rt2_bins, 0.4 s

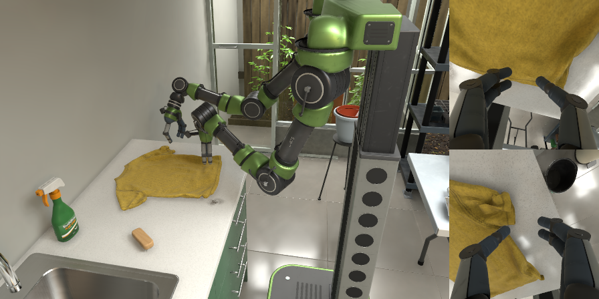R 705 -227 210, 2 0 -100, -42 -91 0, 45, tips 0 -32 146, 12 30 147, -12 31 147. L 501 -57 221, 2 1 -100, 26 -97 0, 39, tips 0 28 145, 12 -28 146, -12 -28 146. Base. Camera 104 1168 994, 22 -84 -50, -97 -23 -5

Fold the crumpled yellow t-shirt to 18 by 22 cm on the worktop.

0 149 131 124 129 131 126 164 128 128 128 128 128 128 128 128 128 130 74 124 128 130 135 177 128 127 128 128 129 128 128 128 128 128 128 128
